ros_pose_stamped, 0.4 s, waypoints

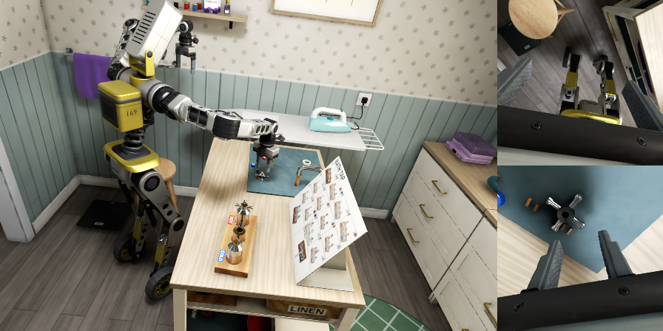R 330 -498 85, 2 0 -100, 2 -100 0, 44. L 378 143 358, 0 0 -100, 0 -100 0, 110. Base. Camera -662 -1216 852, 66 53 -53, 68 -73 11
right_pose: {position: {x: 0.3296, y: -0.4979, z: 0.0847}, orientation: {x: 1.000, y: 0.012, z: 0.010, w: 0.000}}
right_gripper: {position: 0.0438}
left_pose: {position: {x: 0.3777, y: 0.1429, z: 0.3579}, orientation: {x: 1.000, y: 0.000, z: 0.001, w: 0.000}}
left_gripper: {position: 0.1100}
base: {forward: 0.0000, left: 0.0000, turn_left: 0.000}

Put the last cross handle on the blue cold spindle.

right_pose: {position: {x: 0.3536, y: -0.4848, z: 0.0625}, orientation: {x: 0.999, y: -0.050, z: 0.000, w: 0.000}}
right_gripper: {position: 0.0443}
left_pose: {position: {x: 0.3777, y: 0.1429, z: 0.3578}, orientation: {x: 1.000, y: 0.000, z: 0.000, w: 0.000}}
